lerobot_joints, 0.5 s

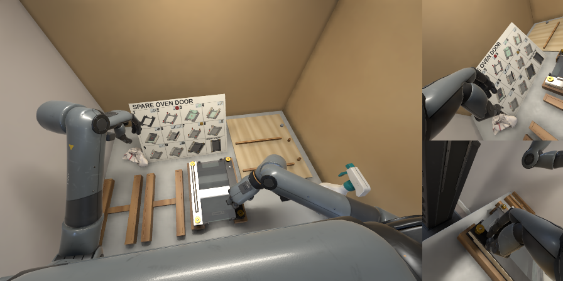R joints -11 56 -36 133 67 -65 -63, 266 -140 51, 0 0 -100, -26 96 0, 9, tips 16 33 124, 24 58 125, 6 60 125, -14 43 57. L joints 6 16 -3 130 27 -96 -4, 501 219 248, 0 0 -100, -90 43 0, 25, tips 17 -26 123, 25 -68 124, 6 -68 124, -13 -41 67. Torso joints 794. Base. Camera 121 -10 708, 57 -8 -82, -14 -99 0
{"right_j1.pos": -10.7, "right_j2.pos": 56.2, "right_j3.pos": -36.1, "right_j4.pos": 133.3, "right_j5.pos": 66.6, "right_j6.pos": -65.3, "right_j7.pos": -62.8, "right_grip.pos": 10, "right_thumb_x.pos": 15.9, "right_thumb_y.pos": 32.7, "right_thumb_z.pos": 123.7, "right_index_x.pos": 24.4, "right_index_y.pos": 57.6, "right_index_z.pos": 124.8, "right_middle_x.pos": 5.6, "right_middle_y.pos": 59.7, "right_middle_z.pos": 124.8, "right_ring_x.pos": -13.6, "right_ring_y.pos": 42.9, "right_ring_z.pos": 56.7, "left_j1.pos": 6.2, "left_j2.pos": 16.5, "left_j3.pos": -3.3, "left_j4.pos": 129.8, "left_j5.pos": 26.6, "left_j6.pos": -95.7, "left_j7.pos": -4.3, "left_grip.pos": 27, "left_thumb_x.pos": 16.9, "left_thumb_y.pos": -25.8, "left_thumb_z.pos": 123.1, "left_index_x.pos": 25.4, "left_index_y.pos": -67.7, "left_index_z.pos": 124.2, "left_middle_x.pos": 5.6, "left_middle_y.pos": -67.9, "left_middle_z.pos": 124.3, "left_ring_x.pos": -13.1, "left_ring_y.pos": -40.5, "left_ring_z.pos": 66.9, "t1.pos": 793.7, "forward.pos": 0.0, "left.pos": 0.0, "turn_left.pos": 0.0}

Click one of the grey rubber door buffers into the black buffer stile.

{"right_j1.pos": -10.8, "right_j2.pos": 56.4, "right_j3.pos": -36.0, "right_j4.pos": 133.6, "right_j5.pos": 66.7, "right_j6.pos": -65.4, "right_j7.pos": -62.6, "right_grip.pos": 16, "right_thumb_x.pos": 16.0, "right_thumb_y.pos": 30.2, "right_thumb_z.pos": 123.8, "right_index_x.pos": 24.5, "right_index_y.pos": 60.2, "right_index_z.pos": 124.8, "right_middle_x.pos": 5.6, "right_middle_y.pos": 63.5, "right_middle_z.pos": 125.3, "right_ring_x.pos": -13.5, "right_ring_y.pos": 43.0, "right_ring_z.pos": 56.7, "left_j1.pos": 6.2, "left_j2.pos": 16.5, "left_j3.pos": -3.3, "left_j4.pos": 129.8, "left_j5.pos": 26.6, "left_j6.pos": -95.7, "left_j7.pos": -4.3, "left_grip.pos": 27, "left_thumb_x.pos": 16.1, "left_thumb_y.pos": -25.9, "left_thumb_z.pos": 123.1, "left_index_x.pos": 25.6, "left_index_y.pos": -68.2, "left_index_z.pos": 124.3, "left_middle_x.pos": 5.6, "left_middle_y.pos": -68.6, "left_middle_z.pos": 124.8, "left_ring_x.pos": -13.2, "left_ring_y.pos": -40.5, "left_ring_z.pos": 67.0, "t1.pos": 793.7, "forward.pos": -0.1, "left.pos": 0.0, "turn_left.pos": 0.0}
